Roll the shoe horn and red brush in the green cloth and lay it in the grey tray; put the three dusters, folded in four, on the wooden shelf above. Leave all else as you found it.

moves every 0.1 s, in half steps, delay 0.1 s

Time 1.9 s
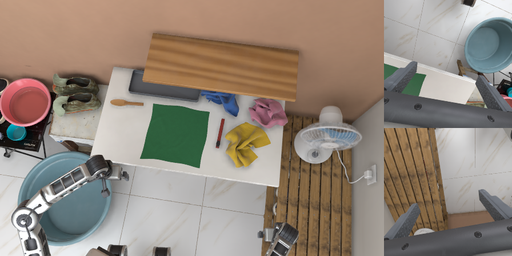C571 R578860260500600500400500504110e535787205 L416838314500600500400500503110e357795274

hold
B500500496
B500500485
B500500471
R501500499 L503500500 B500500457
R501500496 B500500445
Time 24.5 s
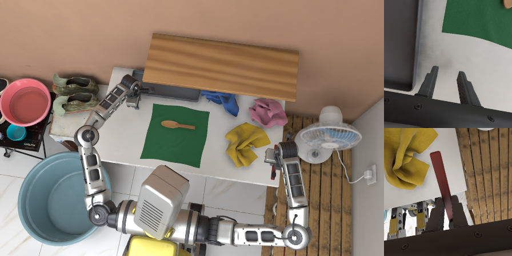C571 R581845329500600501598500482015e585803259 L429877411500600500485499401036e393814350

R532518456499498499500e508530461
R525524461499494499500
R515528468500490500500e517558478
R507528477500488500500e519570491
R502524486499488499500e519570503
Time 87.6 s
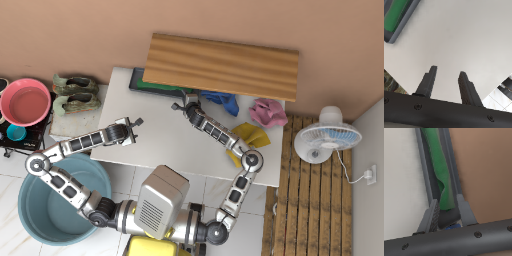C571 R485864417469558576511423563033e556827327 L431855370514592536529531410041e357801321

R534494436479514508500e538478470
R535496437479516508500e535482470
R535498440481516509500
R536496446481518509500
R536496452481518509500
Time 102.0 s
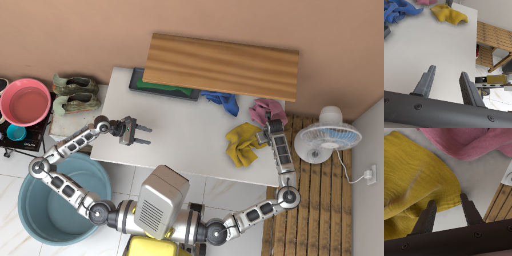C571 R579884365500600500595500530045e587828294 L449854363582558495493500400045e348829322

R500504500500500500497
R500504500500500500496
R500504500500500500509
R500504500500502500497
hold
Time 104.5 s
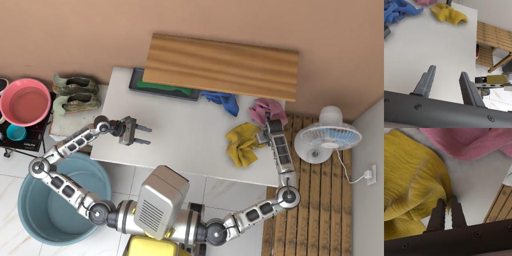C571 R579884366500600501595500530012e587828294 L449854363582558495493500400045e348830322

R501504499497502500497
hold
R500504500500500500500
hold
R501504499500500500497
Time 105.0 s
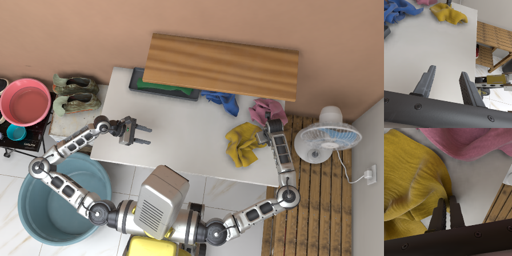C571 R579884366500600500595500530008e586828294 L449854363582558495493500400045e348830322

hold
R501504499500500500504
hold
R500504500499502499497
hold
hold
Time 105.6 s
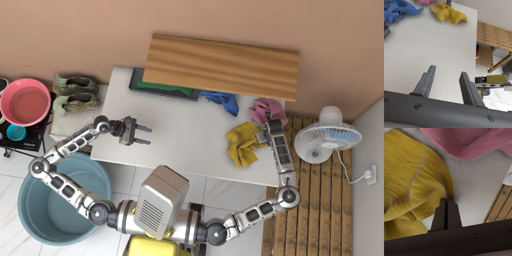C571 R579884366500600500595500530002e586828294 L449854363582558495493500400045e348830322

hold
hold
R501504499500500500506
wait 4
R500502500
R499498499500500500500 L500500497499500499500
R497492497501498501500 L500502497500500497500
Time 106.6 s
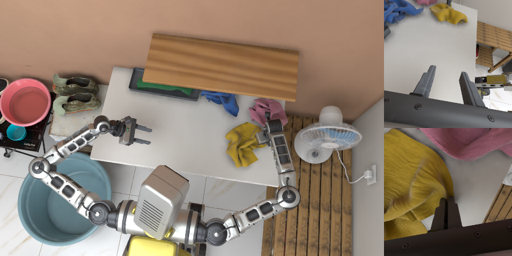C571 R579884366500600500595500530003e586828294 L449854363582557495493500400045e347830322

R496482496503498500500 L498502496500500494500
R493474496504496498500 L498504493500502494500
R487468496504494498500 L497504492500502494500
R483464495506492500500 L497504492498502493500
R478460494506490500500 L497504489498502493500
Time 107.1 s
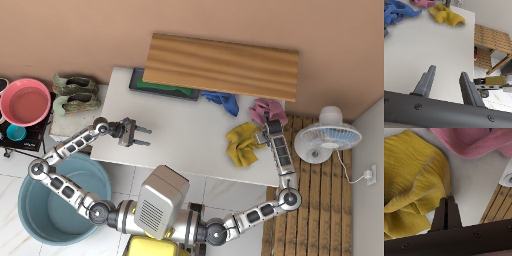C571 R577879365501600503594498533003e587827292 L449855361584554494493500400045e346831320

R476458494504488501500 L497504489498502493500
R470458494504484501500 L497504489500500492500
R463456496506482503500 L497506489500500492500
R456454495506478505500 L497506489498502493500
R453454495506476508500 L497504492498502493500
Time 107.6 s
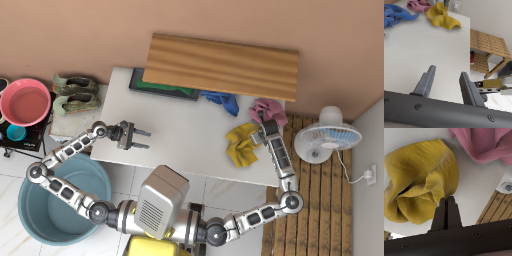C571 R570868363499600508589497545003e588824290 L448856358588548492492499400045e344833317

R452454497506474508500 L498504490500502492500
R449454497508472510500 L497504489500502492500
R446456497508472510500 L497506489498502493500
R446458500508472510500e493482507 L495504490498502493500
R446460500508472510500 L498506490500502492500
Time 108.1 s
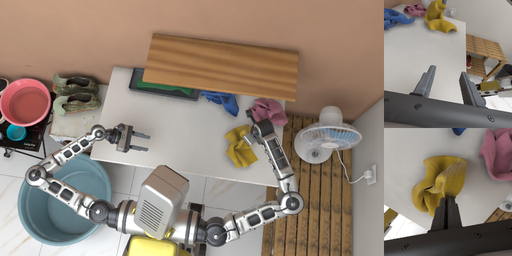C571 R556855362489598514576500565003e587821290 L447857355591541490490499401045e343835314

R449460500508474510500 L498504490501502493500
R452464499508476510500 L497504489500502494500
R453466501508478510500 L497504489498502493500
R450466501508478510500 L497506489500502492500
R450468501505478510500 L495506490500500492500
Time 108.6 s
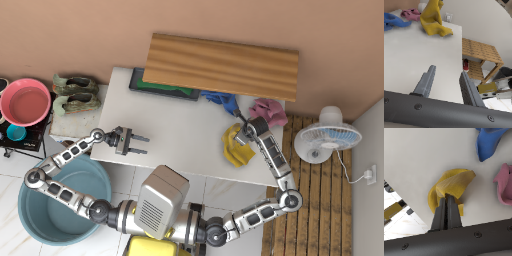C571 R543845362477596517559500581003e585818293 L446859353593535488488499401045e341837311

R453468501505478510500 L495504490498500493500
R453470501505480513500 L498504490498502493500
R452472502505480513500 L498504490500502492500
R451472504505478513500 L497506489500502492500
R452472502506478514500 L497506489500502492500
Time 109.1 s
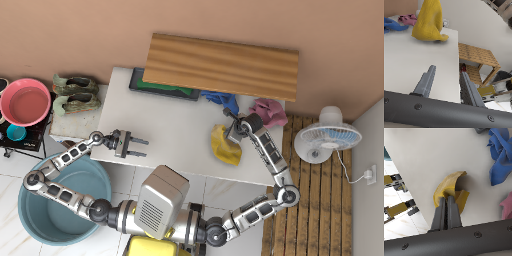C571 R530837362465592515541501591003e582816297 L446860350595528487487500401045e340838309

R452474502505480515500e489492515 L497504489498502493500
R452476502503482514500 L497504489498500493500
R453478504503482514500 L497504489498500493500
R459482503503482514500 L497504492500502494500
R468486503505486513500 L497504494500502494500
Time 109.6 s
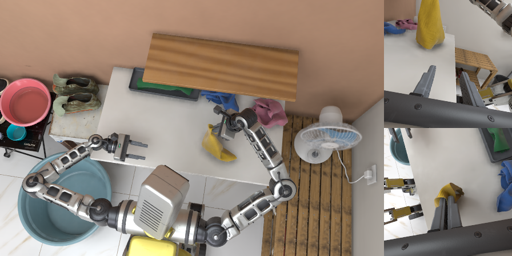C571 R517830363451586511524501597003e579814302 L445861347597521486486500401045e339838306

R473488503505490510500 L498504496
R482492502502494507500 L498502496500500497500
R489496501 L500500497
R496500499499498501500
R499500499
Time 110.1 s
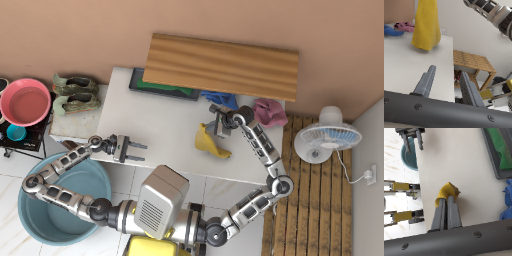C571 R511827364443582509516500599003e577815305 L444862346597517485485500401045e339839305

hold
hold
hold
hold
R500494500 L500494500e500492503
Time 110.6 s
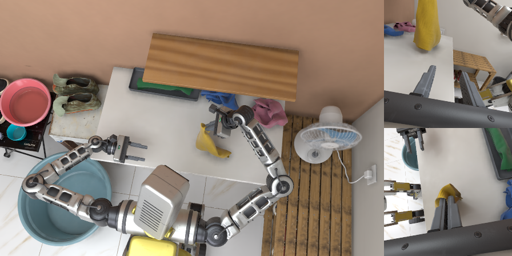C571 R510827363443582508515500599003e577815305 L444862346597518485485500401045e339839305

R500482500e500480497 L500484500e501480501
R500468500e500466497 L500470500e500468500
R500458500e500460500 L500458500e500462500
R500448500e499454501 L500448500e499456499
R500448500e499452501 L500448500e499454499
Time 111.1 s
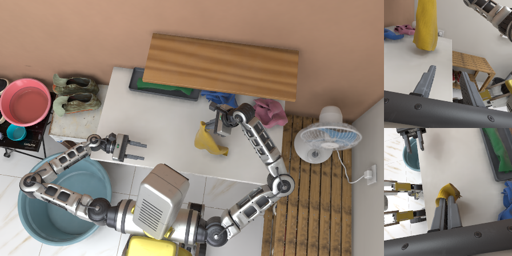C571 R510821364443582508515500599003e577809305 L444856346597518485485500401045e339833305

R500450500e500452500 L500450500e500454500
R500456500e501454499 L500456500e500454500
R500456500e501454499 L500456500e500454500
R500452500e500454500 L500452500e500454500
R500454500e500456500 L500454500e500454500
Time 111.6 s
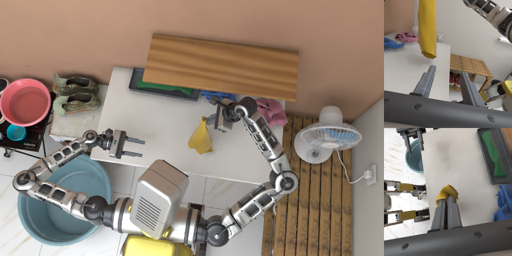C571 R510807364443582508515501599003e576796305 L444842346597518485485500401045e339820305

R500458500e500458500 L500458500e500456500
R500460500e501458499 L500458500e500458500
R500456500e501456499 L500456500e500456500
R500456500e501456499 L501456499e500454500
R500462500e501460499 L500464500e501456501
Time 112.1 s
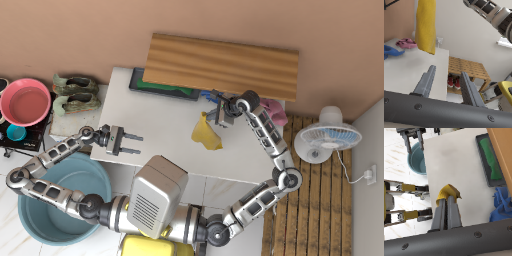C571 R510795364443582508515500599003e576784305 L444830346597518485485500401045e339808305

R500474500e504468498 L500476500e500464503
R500488500e503484497 L500488500e503480500
hold
hold
hold
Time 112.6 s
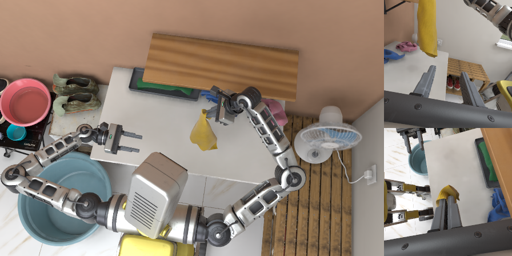C571 R510790363443582508515501599003e577777305 L444825346597518485485500401045e339801306

hold
hold
hold
hold
hold
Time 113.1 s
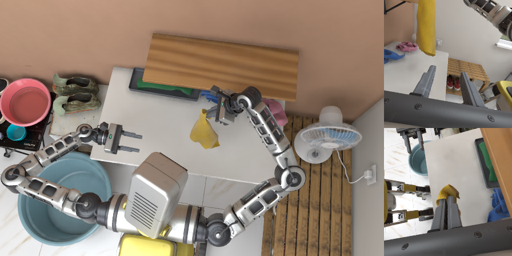C571 R510789364443582508515500599003e577777305 L444824346597518485485500401045e339801306

hold
hold
hold
hold
hold
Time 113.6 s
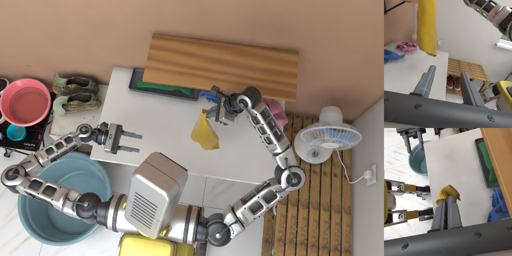C571 R510789364443582508515500599003e577777305 L444824346597518485485500401045e339801306

hold
hold
hold
hold
hold
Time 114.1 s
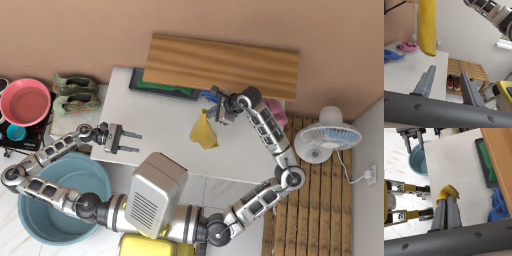C571 R510789364443582508515500599003e577777305 L444824346597518485485500401045e339801306

hold
hold
hold
hold
hold
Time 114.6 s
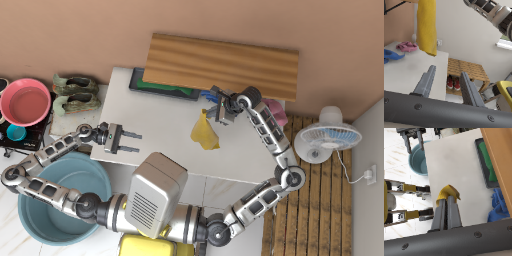C571 R510789364443582508515500599003e577777305 L444824346597518485485500401045e339801306

hold
hold
hold
hold
hold
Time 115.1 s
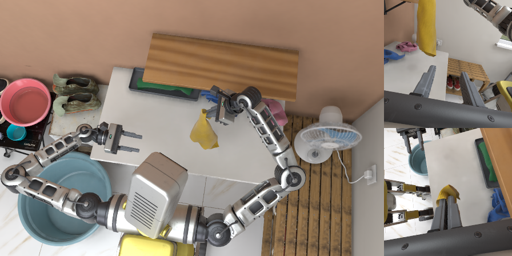C571 R510789364443582508515500599003e577777305 L444824346597518485485500401045e339801306

hold
hold
hold
hold
hold
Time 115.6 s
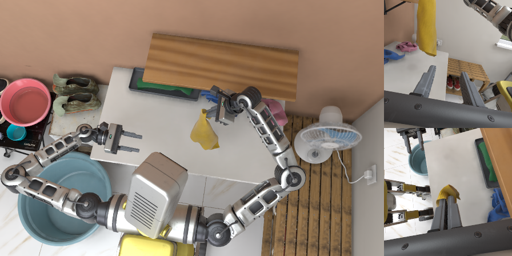C571 R510789364443582508515500599003e577777305 L444824346597518485485500401045e339801306

hold
hold
hold
hold
hold
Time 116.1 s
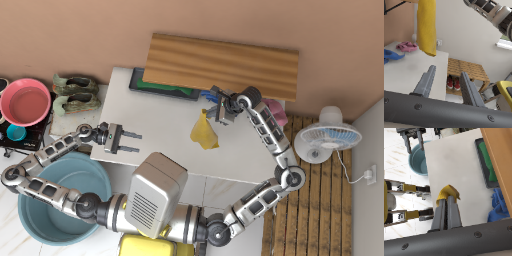C571 R510789364443582508515500599003e577777305 L444824346597518485485500401045e339801306

hold
hold
R500500500501498499500
R500502500503496497500
R499502501504494493500
R499504501507490490500
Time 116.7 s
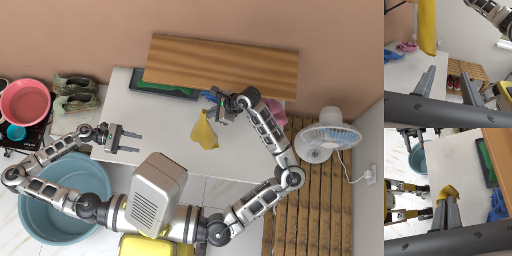C571 R510790364444582508514499599003e577777305 L444824346597518485485500401045e339801306

R499506501508486485500
R496508502509484484500
R496510502510480483500
R497510503512478481500
R497508503513478480500
